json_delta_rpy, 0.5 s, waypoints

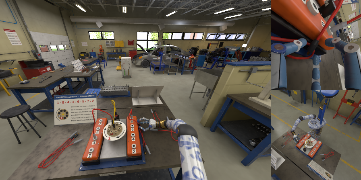R 644 278 69, 4 96 -27, 90 8 43, 47, tips 0 -32 146, 27 16 146, -27 16 147. Base. Camera 29 174 752, 86 22 -46, 25 -97 0

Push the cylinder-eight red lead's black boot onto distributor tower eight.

{"arm": {"position": {"x": 0.2, "y": 8.6, "z": -2.3}, "rotation": {"roll": 0.0, "pitch": 0.0, "yaw": -0.2}, "grip": 0.25, "thumb": {"thumb_x": 0.0, "thumb_y": 7.9, "thumb_z": -0.4}, "index": {"index_x": -7.0, "index_y": -4.0, "index_z": 0.0}, "middle": {"middle_x": 7.0, "middle_y": -5.0, "middle_z": 0.0}}, "base": {"forward": 0.0, "left": 0.1, "turn_left": 0.0}}
